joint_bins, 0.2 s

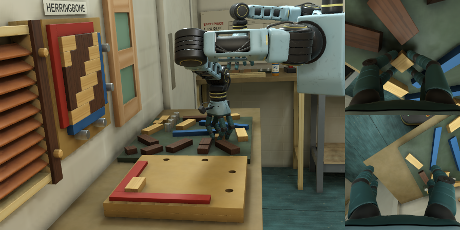R joints 106 45 -94 95 102 -97 -40, 493 -197 248, 0 0 -100, 0 100 0, 112, tips 19 -66 131, 19 66 131, -19 66 131, -19 -66 131. L joints 95 39 -117 115 -96 67 63, 398 123 36, 0 0 -100, 98 -22 0, 16, tips 19 16 131, 19 -17 131, -19 -18 131, -19 16 131. Torso joints 750. Base. Camera -368 1252 462, 64 -73 -24, -76 -64 -7

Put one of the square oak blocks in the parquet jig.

128 128 128 128 128 128 128 255 128 128 128 128 128 128 128 128 128 128 128 128 132 129 130 130 132 132 126 0 128 125 127 128 132 126 128 131 127 128 124 126 128 128 128 128
